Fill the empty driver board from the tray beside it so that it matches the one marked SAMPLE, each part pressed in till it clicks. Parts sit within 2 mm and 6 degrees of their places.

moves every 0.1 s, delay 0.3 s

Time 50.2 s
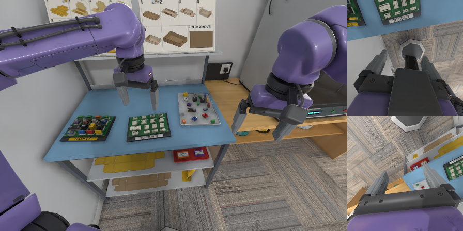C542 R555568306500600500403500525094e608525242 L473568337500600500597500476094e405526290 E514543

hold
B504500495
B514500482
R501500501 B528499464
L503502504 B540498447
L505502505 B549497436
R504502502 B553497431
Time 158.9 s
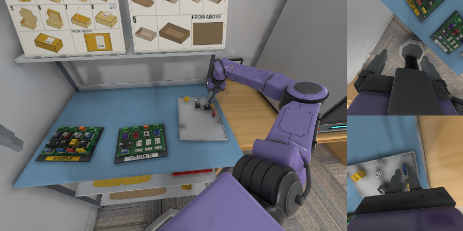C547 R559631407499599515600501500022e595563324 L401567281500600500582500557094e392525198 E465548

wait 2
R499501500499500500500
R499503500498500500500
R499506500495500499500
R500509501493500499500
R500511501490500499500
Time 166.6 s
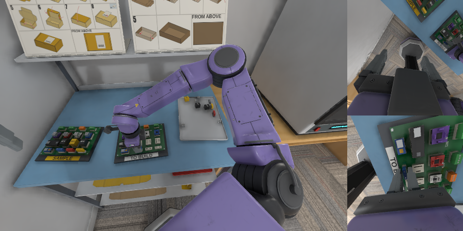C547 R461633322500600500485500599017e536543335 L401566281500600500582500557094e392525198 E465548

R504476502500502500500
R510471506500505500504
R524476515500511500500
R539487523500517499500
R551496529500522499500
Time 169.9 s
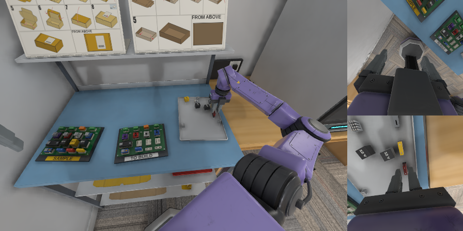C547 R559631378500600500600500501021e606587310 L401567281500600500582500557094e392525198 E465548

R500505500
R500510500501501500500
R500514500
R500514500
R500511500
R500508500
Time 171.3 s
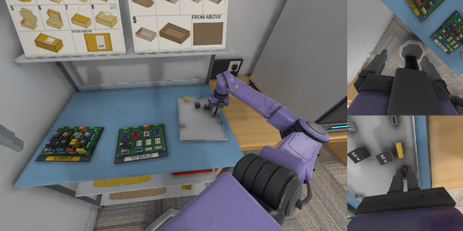C547 R559637378500600501600500500008e606589309 L401567281500600500582500557094e392525198 E465548

R500493500500497500500
R499485499500493500500
R492475494500486500500
R483468488500481499500
R471470481500477499500
R461477475500475500500
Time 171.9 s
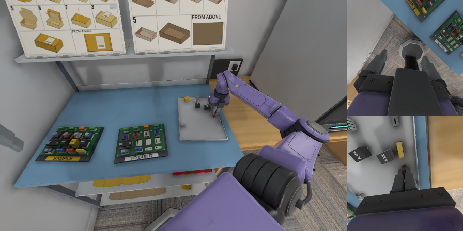C547 R559634378500600501600500504008e606588309 L401567281500600500582500557094e392525198 E465548

R454487471499475500500
R451493469499475500500
R450497468499475500500
R450499467500475501500
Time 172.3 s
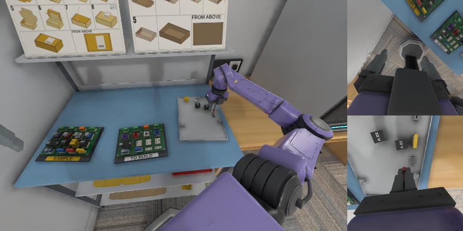C547 R549625373500600501596499529008e606583312 L401567281500600500582500557094e392525198 E465548

R450500467500475501500
R450500467500475501500e482463519
R450500467499475501500
R449501467499475501500
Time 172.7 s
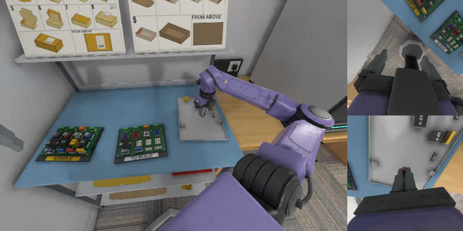C547 R532624361501600501582499557008e603574317 L401567281500600500582500557094e392525198 E465548

R448501467499475501500
R448501467499475501500
R449500467499475502500
R449500467499475502500
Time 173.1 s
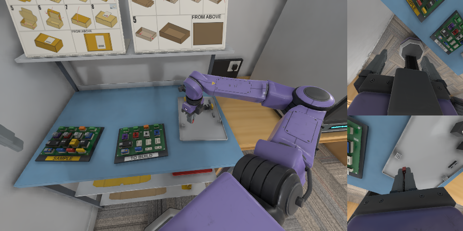C547 R518624352501600501566499575008e594560324 L401567281500600500582500557094e392525198 E465548

R449500467500475502500
R449500468500475501500
R449500468500475501500
R449501468499475501500
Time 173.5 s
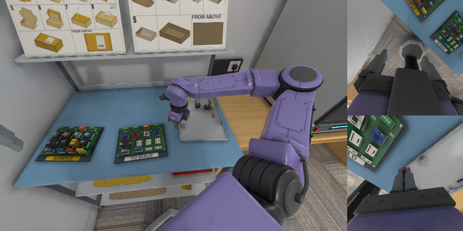C547 R502624342501600500543499590008e580550330 L401567281500600500582500557094e392525198 E465548

R449503467499475501500
R451507468499476501500
R459513474500476501500
R469518481500478501500
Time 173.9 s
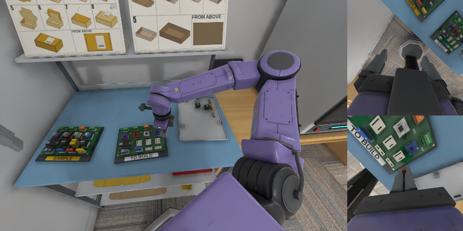C547 R486624332501600501516499599008e563544335 L401567281500600500582500557094e392525198 E465548

R481517489500484501500
R491513495
R497507499
R499503500500499501500
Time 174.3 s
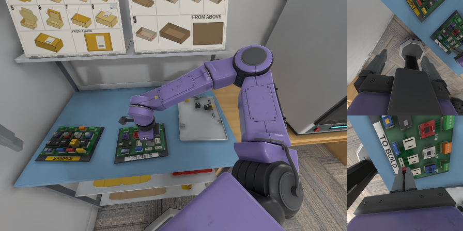C547 R473629324501600500490500600008e550544337 L401567281500600500582500557094e392525198 E465548

hold
hold
hold
hold
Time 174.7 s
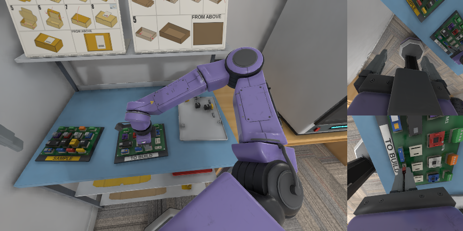C547 R472631323500600500485500599008e549545337 L401567281500600500582500557094e392525198 E465548

hold
R500502500
R500503500
R500505500
R500507500
R500512499
R500516500
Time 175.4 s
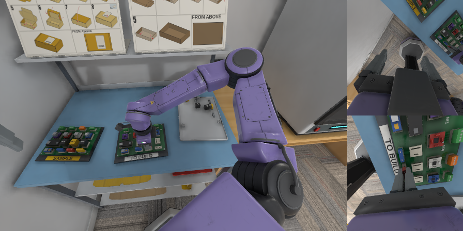C547 R472632323500600500485500599008e548545337 L401567281500600500582500557094e392525198 E465548

R500516500
R500513500499500499500
R500505500
R501500500
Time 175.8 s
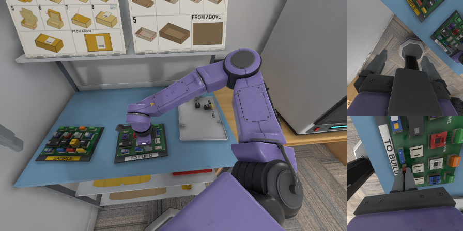C547 R471634324499600501485499599008e547546338 L400566281500600500582500557094e392525199 E465548

R501499500
hold
hold
hold
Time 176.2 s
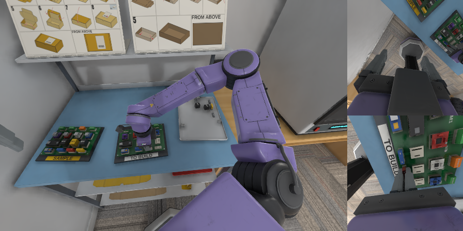C547 R471634323500600500485500599008e548546338 L401567281500600500582500557094e392525198 E465548

R500499500500500500510
R500499500500500500509
R500499500
hold
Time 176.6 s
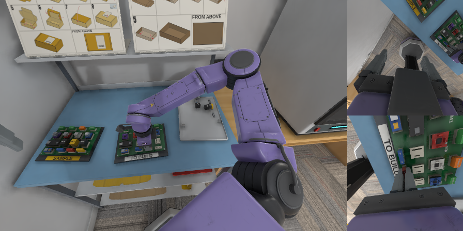C547 R472634323500600500486500599018e548546338 L401566281500600500582500557094e392525198 E465548

R500496500
R500490500
R502481501
R505472504
R516473513500500499523
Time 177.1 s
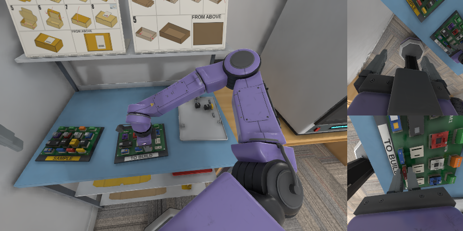C547 R472633323500600500486500599017e548546337 L401567281500600500582500557094e392525198 E465548

R531481525500501500500
R546492536500502499500
R554498542
R557500545500502500500
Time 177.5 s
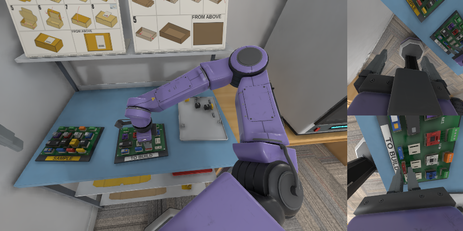C547 R474625325500600500485500599017e555543336 L401567281500600500582500557094e392525198 E465548

R557501545500502500500
R556501545500503499500
R557501545
R557501545500503499500
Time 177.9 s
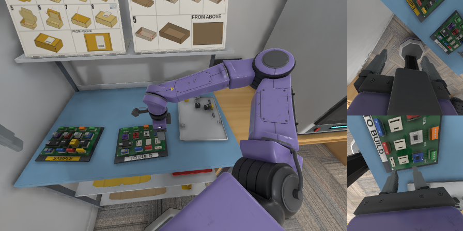C547 R490624338499600500488500599040e574547332 L401566281500600500582500557094e392525198 E465548

R558501545
R558501545501503499500
R558501545
R557501546500503499500
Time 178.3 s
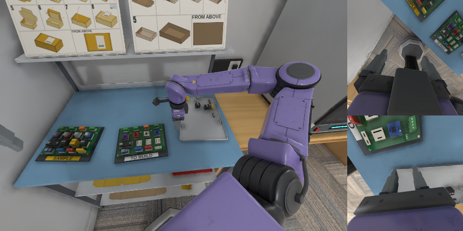C547 R508624352499600499490501600040e589555326 L401567281500600500582500557094e392525198 E465548

R557502546
R557502546500502499500
R558501545501502498500
R558502545501503498500
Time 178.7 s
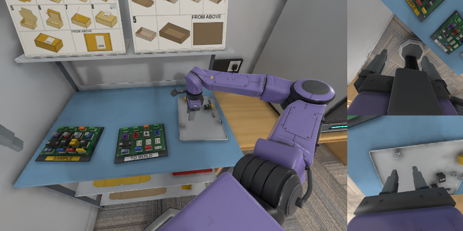C547 R527624367499600499493500600040e598564321 L401567281500600500582500557094e392525198 E465548

R558503545
R553507542500503499500
R545512536
R533515526501503499500
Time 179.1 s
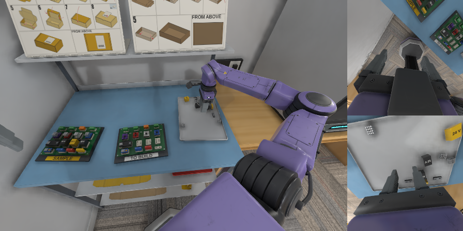C547 R544625381499600500495500600040e601570319 L401566281500600500582500557094e392525198 E465548

R521514516
R510511508501502499500
hold
hold
